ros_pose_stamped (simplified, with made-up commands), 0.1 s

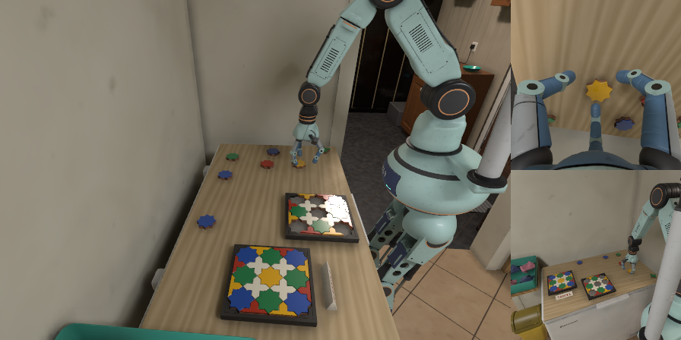R 411 -42 60, 0 1 -100, 97 -26 0, 69, tips 0 -42 146, 37 21 146, -37 21 147. Base. Camera 517 914 591, 7 -85 -52, -100 -8 -1
pose: {position: {x: 0.4110, y: -0.0422, z: 0.0596}, orientation: {x: -0.794, y: -0.608, z: -0.004, w: 0.001}}
gripper: {position: 0.0687}
thumb: {thumb_x: 0.0000, thumb_y: -0.0423, thumb_z: 0.1464}
index: {index_x: 0.0366, index_y: 0.0210, index_z: 0.1464}
middle: {middle_x: -0.0369, middle_y: 0.0210, middle_z: 0.1469}
base: {forward: 0.0000, left: 0.0000, turn_left: 0.000}

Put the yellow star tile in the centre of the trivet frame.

pose: {position: {x: 0.4209, y: -0.0670, z: 0.0516}, orientation: {x: -0.799, y: -0.601, z: -0.004, w: -0.003}}
gripper: {position: 0.0689}
thumb: {thumb_x: 0.0000, thumb_y: -0.0424, thumb_z: 0.1464}
index: {index_x: 0.0369, index_y: 0.0213, index_z: 0.1464}
middle: {middle_x: -0.0368, middle_y: 0.0210, middle_z: 0.1469}
base: {forward: 0.0000, left: 0.0001, turn_left: 0.000}
